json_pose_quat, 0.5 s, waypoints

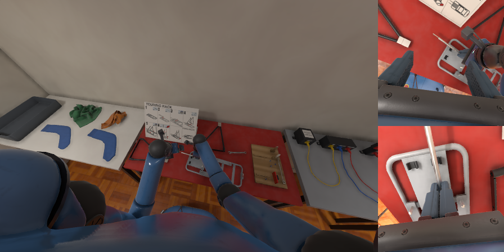R 499 17 50, -1 0 -100, 99 -15 -1, 6. L 426 154 252, 46 -8 -88, 24 -95 21, 94. Base. Camera 105 12 902, 61 10 -78, 17 -99 0
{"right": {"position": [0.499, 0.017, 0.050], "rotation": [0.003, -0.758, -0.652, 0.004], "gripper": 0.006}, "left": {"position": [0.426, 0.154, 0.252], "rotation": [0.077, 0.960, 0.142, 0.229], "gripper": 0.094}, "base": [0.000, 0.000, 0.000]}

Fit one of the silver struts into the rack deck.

{"right": {"position": [0.499, 0.017, 0.041], "rotation": [-0.003, -0.759, -0.652, 0.002], "gripper": 0.000}}
